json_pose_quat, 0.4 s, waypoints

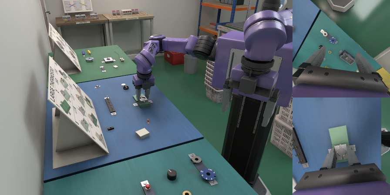R 348 -421 889, -10 -18 -98, -86 50 -1, 35. L 540 101 1099, 0 0 -100, 0 100 0, 94. Camera 1083 216 1426, -67 -56 -49, -63 77 -2
{"right": {"position": [0.348, -0.421, 0.889], "rotation": [0.088, 0.496, -0.862, 0.055], "gripper": 0.035}, "left": {"position": [0.540, 0.101, 1.099], "rotation": [0.000, 0.000, 1.000, 0.000], "gripper": 0.094}}

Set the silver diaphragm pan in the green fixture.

{"right": {"position": [0.350, -0.418, 0.880], "gripper": 0.032}, "left": {"rotation": [0.000, -0.001, 1.000, 0.000]}}
